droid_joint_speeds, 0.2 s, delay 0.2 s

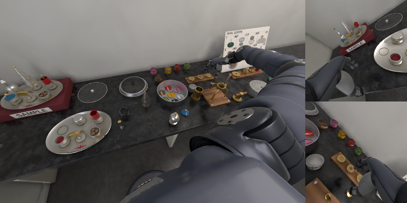R joints 28 88 -49 52 131 -45 -50, 418 -747 103, 0 0 -100, 100 -7 0, 54, tips 15 12 125, 24 82 126, 6 81 125, -10 40 66, -21 39 60. L joints 59 80 -66 110 65 -53 31, 520 392 154, 0 0 -100, -100 8 0, 70, tips 15 -4 125, 24 -89 125, 6 -89 125, -10 -40 66, -21 -39 59. Torso joints 801. Base. Head -34 52. Camera 112 -42 605, 51 -35 -79, -56 -83 0

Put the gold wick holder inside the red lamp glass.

[0.09, -0.12, 0.08, -0.37, -0.04, -0.21, -0.19, 0.44, 0.000, 0.000, 0.000, 0.000, 0.000, 0.000, 0.000, 0.000, 0.000, 0.000, 0.000, 0.000, 0.000, 0.000, 0.000, 0.00, 0.00, 0.00, 0.00, 0.00, 0.00, 0.00, 0.27, 0.000, 0.000, 0.000, 0.000, 0.000, 0.000, 0.000, 0.000, 0.000, 0.000, 0.000, 0.000, 0.000, 0.000, 0.000, 0.000, 0.000, 0.000, 0.00, 0.00, 0.00]
